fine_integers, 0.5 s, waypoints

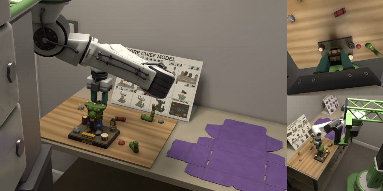R 652 -111 985, 0 0 -100, -34 -94 0, 36. Base. Camera -626 -253 1651, 90 -3 -43, 0 -100 7
65242,-11140,98483,-30914,5498,22,3620,0,0,0

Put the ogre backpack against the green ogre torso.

65243,-11142,96914,-30902,5553,-25,3266,12,-16,0
